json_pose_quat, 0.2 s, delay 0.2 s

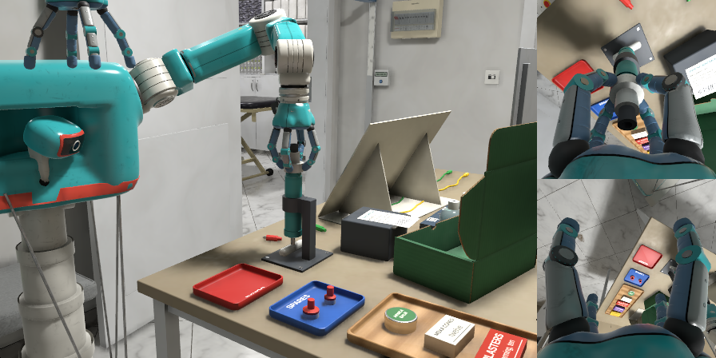R 419 27 410, 0 0 -100, 0 100 0, 126, tips 0 -73 123, 72 0 123, 0 72 123, -72 0 123. L 408 428 202, 0 0 -100, -57 82 0, 35, tips 0 24 122, 24 0 122, 0 -24 123, -24 0 123. Camera 1216 -155 410, -82 53 -23, 54 84 0
{"right": {"position": [0.419, 0.027, 0.410], "rotation": [0.001, 0.000, -1.000, 0.000], "gripper": 0.126, "thumb": [0.000, -0.073, 0.123], "index": [0.072, 0.000, 0.123], "middle": [0.000, 0.072, 0.123], "ring": [-0.072, 0.000, 0.123]}, "left": {"position": [0.408, 0.428, 0.202], "rotation": [0.001, -0.297, 0.955, 0.001], "gripper": 0.035, "thumb": [0.000, 0.024, 0.122], "index": [0.024, 0.000, 0.122], "middle": [0.000, -0.024, 0.123], "ring": [-0.024, 0.000, 0.123]}}

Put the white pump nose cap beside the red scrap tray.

{"right": {"position": [0.418, 0.027, 0.410]}, "left": {"position": [0.408, 0.427, 0.204], "rotation": [0.001, -0.365, 0.931, 0.001], "gripper": 0.020, "thumb": [0.000, 0.013, 0.118], "index": [0.007, 0.000, 0.115], "middle": [0.000, -0.007, 0.116], "ring": [-0.006, 0.000, 0.116]}}
